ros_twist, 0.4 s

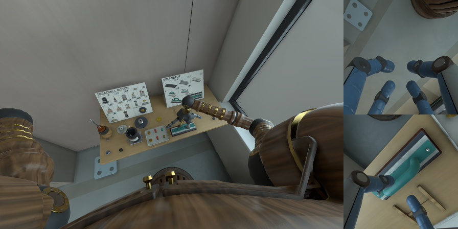R 524 -197 941, 0 -1 -100, 99 13 0, 39, tips 0 -29 179, 146 0 158, 0 29 179, -145 0 158. L -7 594 1174, 0 0 -100, 0 -100 0, 40, tips 0 30 179, 30 0 179, 0 -29 179, -30 0 179. Base. Head -10 58. Camera 103 -11 1799, 52 -10 -85, -18 -98 0

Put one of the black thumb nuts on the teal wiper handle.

right_twist: {linear: {x: -0.001, y: 0.000, z: 0.025}, angular: {x: 0.00, y: 0.00, z: 0.00}}
right_gripper: {position: 0.039}
right_thumb: {thumb_x: 0.000, thumb_y: 0.000, thumb_z: 0.000}
right_index: {index_x: 0.000, index_y: 0.000, index_z: 0.000}
right_middle: {middle_x: 0.000, middle_y: 0.000, middle_z: 0.000}
right_ring: {ring_x: 0.000, ring_y: 0.000, ring_z: 0.000}
left_twist: {linear: {x: 0.000, y: 0.000, z: 0.000}, angular: {x: 0.00, y: 0.00, z: 0.00}}
left_gripper: {position: 0.040}
left_thumb: {thumb_x: 0.000, thumb_y: 0.000, thumb_z: 0.000}
left_index: {index_x: 0.000, index_y: 0.000, index_z: 0.000}
left_middle: {middle_x: 0.000, middle_y: 0.000, middle_z: 0.000}
left_ring: {ring_x: 0.000, ring_y: 0.000, ring_z: 0.000}
cmd_vel: {linear: {x: 0.000, y: 0.000}, angular: {z: 0.000}}
head: {pan: 0.00, tilt: 0.00}
